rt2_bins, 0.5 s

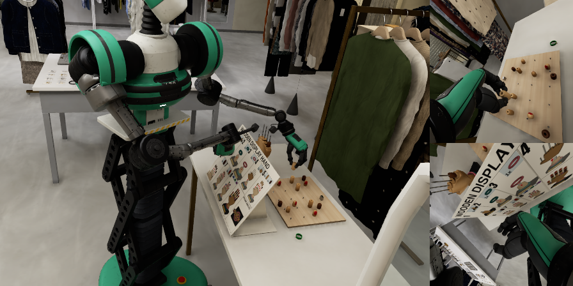R 99 292 260, -88 46 -12, 22 18 -96, 28, tips 15 25 124, 21 69 125, 4 68 125, -12 69 122, -28 71 109. L 320 550 148, 6 1 -100, -99 -13 -7, 10, tips 14 -33 124, 24 -60 126, 6 -57 124, -10 -43 56, -22 -41 51. Base. Camera 909 -697 937, -57 67 -48, 72 69 10

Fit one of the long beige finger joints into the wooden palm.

0 128 128 128 128 128 128 180 128 128 128 128 128 128 128 128 128 128 128 128 128 128 128 61 136 186 129 127 151 255 128 128 128 128 128 128 128 128 128 128 128 128 128 128 128 128 128 128
